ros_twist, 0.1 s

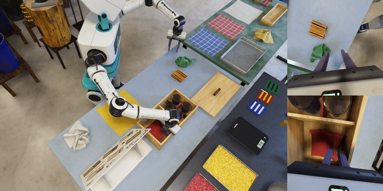R 512 -467 40, -5 4 -100, 77 -63 -6, 22. L 539 182 158, 0 0 -100, -99 15 0, 52. Base. Camera 374 -951 1211, -2 54 -84, 100 9 4

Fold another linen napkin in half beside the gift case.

right_twist: {linear: {x: 0.010, y: -0.007, z: 0.072}, angular: {x: -0.09, y: -0.09, z: 0.00}}
right_gripper: {position: 0.022}
left_twist: {linear: {x: 0.000, y: 0.000, z: 0.000}, angular: {x: 0.00, y: 0.00, z: 0.00}}
left_gripper: {position: 0.052}
cmd_vel: {linear: {x: 0.000, y: 0.000}, angular: {z: 0.00}}
